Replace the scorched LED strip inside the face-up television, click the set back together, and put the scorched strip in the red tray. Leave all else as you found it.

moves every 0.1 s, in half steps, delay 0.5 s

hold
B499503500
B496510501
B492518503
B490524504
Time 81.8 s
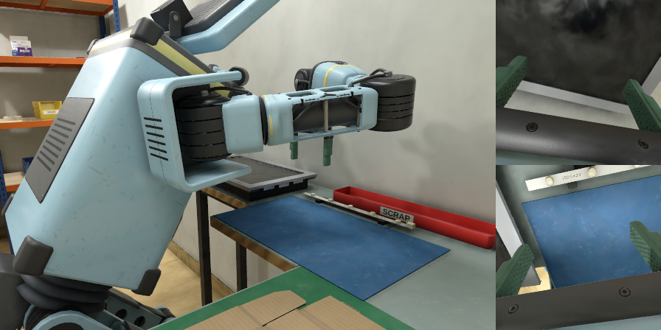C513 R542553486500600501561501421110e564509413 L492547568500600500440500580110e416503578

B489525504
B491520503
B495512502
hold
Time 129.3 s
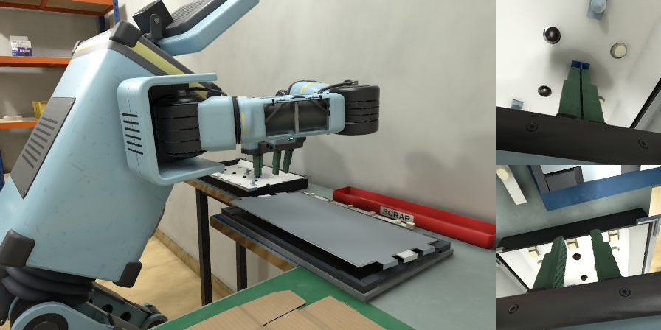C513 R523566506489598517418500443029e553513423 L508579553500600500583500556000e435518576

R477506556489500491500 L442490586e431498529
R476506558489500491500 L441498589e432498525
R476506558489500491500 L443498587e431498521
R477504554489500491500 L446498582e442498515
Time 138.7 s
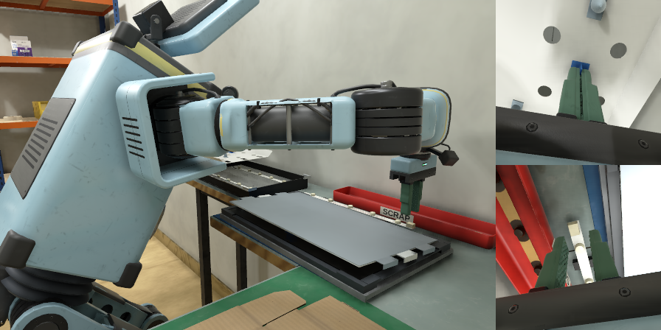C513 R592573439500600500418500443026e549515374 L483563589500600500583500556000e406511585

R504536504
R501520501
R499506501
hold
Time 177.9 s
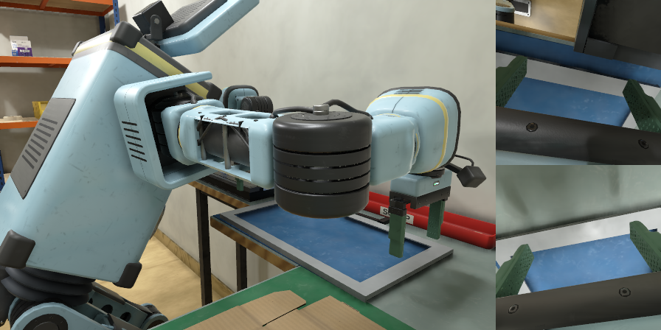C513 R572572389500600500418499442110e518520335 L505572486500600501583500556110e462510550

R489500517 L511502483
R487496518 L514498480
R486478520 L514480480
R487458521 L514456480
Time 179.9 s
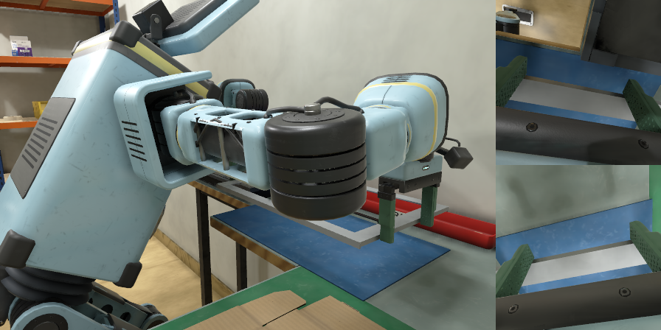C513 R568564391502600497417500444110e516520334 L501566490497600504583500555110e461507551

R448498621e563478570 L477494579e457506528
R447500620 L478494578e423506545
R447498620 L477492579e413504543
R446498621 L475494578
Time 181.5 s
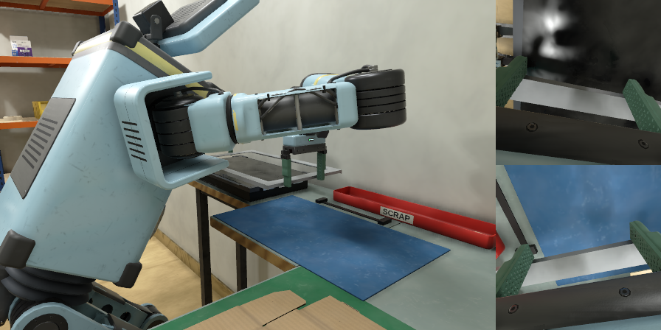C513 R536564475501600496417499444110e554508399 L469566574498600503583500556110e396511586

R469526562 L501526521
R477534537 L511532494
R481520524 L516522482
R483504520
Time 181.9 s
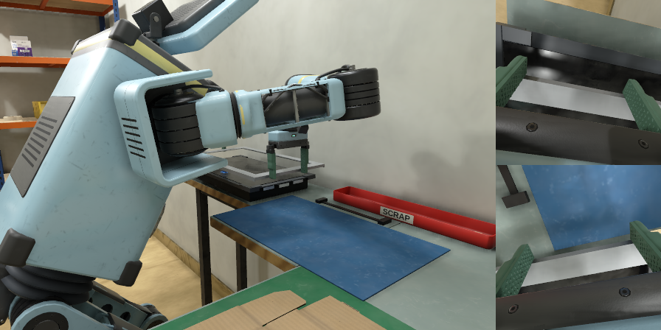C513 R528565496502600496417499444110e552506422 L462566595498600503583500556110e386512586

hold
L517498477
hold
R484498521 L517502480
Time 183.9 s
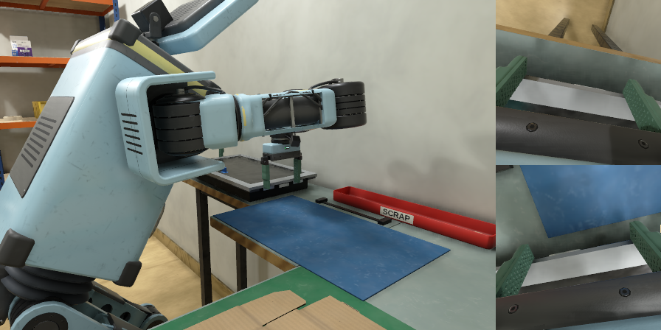C513 R525575504501600497418499443110e550512433 L459575602498600504583500556110e384516586

R477502528 L523508469
R477492528 L523498469
R476490527 L523496469
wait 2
R483490517 L517496480
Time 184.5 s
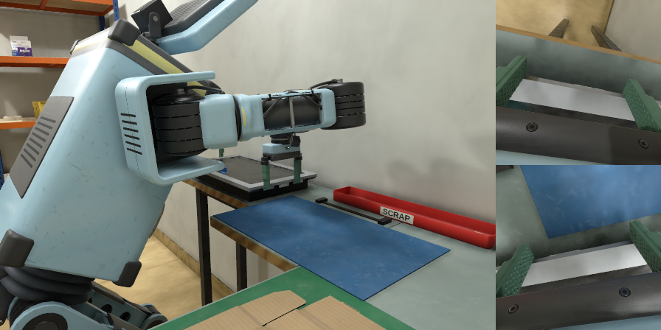C513 R525575504502600496418499443110e549512434 L459575602497600504583500556110e385517586

R489492508 L510498490
R496492499 L501498501
R501490490e507492476 L496494510e492492500
R506476489 L491472511
R501456490 L490448504
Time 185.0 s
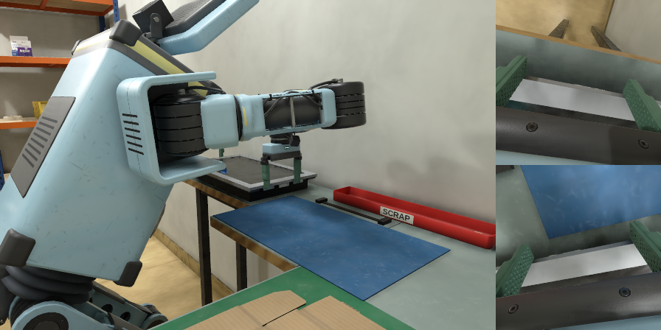C513 R525575504502600495418499443110e549512434 L459575602497600504583500556110e384517586

R496432487 L483428500
R493422479 L473422498
R492430477 L472432497
R493448482 L476450498
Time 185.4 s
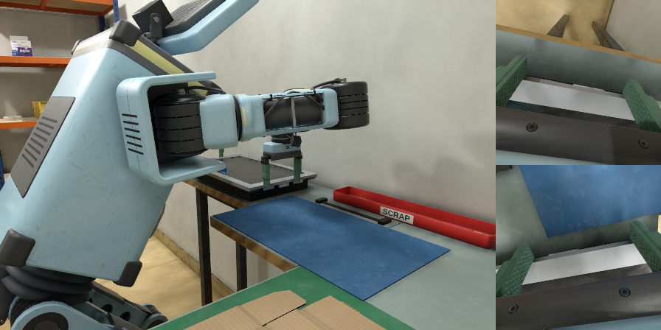C513 R525574503500600499418500443110e550511430 L459575603500600501583500555110e383516586

R497472489 L486474500
hold
hold
hold
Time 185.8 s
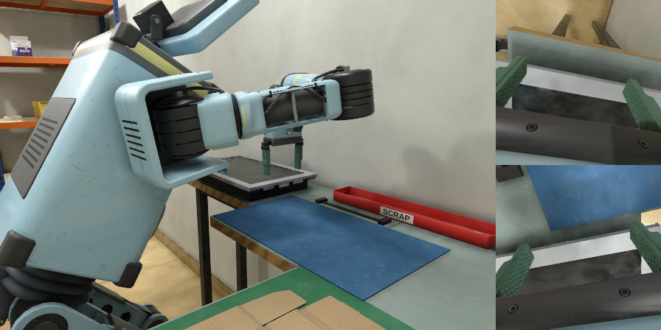C513 R525560500500600500418500443110e551505427 L455561604500600501583500556110e380512585

hold
hold
hold
hold
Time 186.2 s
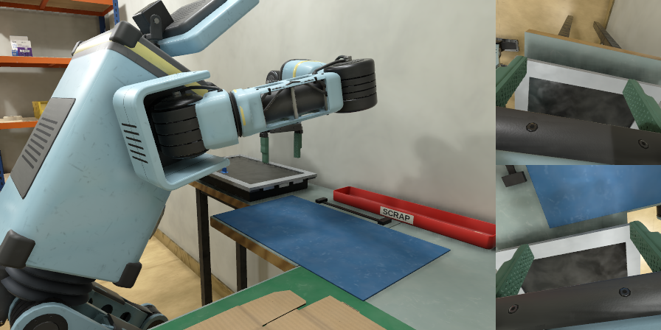C513 R524553497500600500418500443110e551502424 L451554603500600501583500556110e377511585

hold
hold
hold
hold
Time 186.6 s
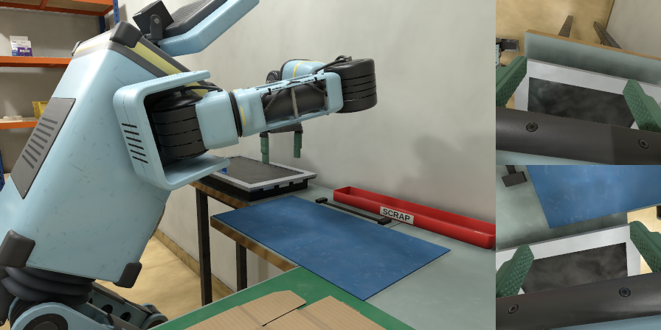C513 R524553497500600500418500443110e551502424 L451554603500600501583500556110e377511585

hold
hold
hold
hold
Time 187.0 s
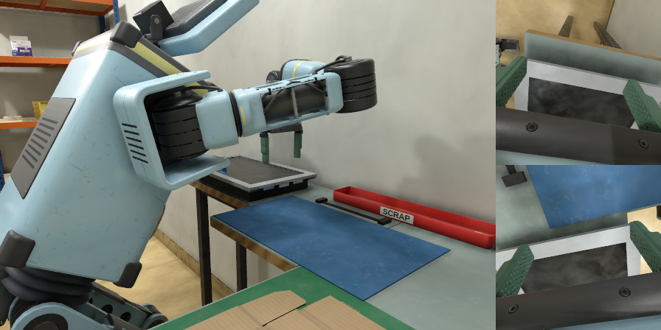C513 R524553497500600500418500443110e551502424 L452554604500600501583500556110e377511585

done
